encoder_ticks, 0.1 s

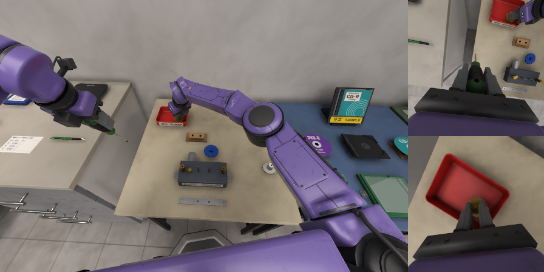R joints 95 -5 64 39 91 68 -6, 686 35 34, 30 17 -94, 50 -87 0, 18. L joints 153 60 51 119 83 94 11, 460 235 254, 30 -7 -95, -20 -98 0, 35. Torso joints 666. Base. Head -8 52. Camera 125 -11 575, 61 -9 -79, -15 -99 0
3124,1991,2778,2496,3078,2818,1981,18,3787,2733,2626,3407,2994,3118,2172,35,666,0,0,2048,1953,2640

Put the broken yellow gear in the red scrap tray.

3124,1996,2781,2502,3079,2812,1985,36,3787,2733,2626,3407,2994,3118,2172,25,666,0,0,2048,1953,2640
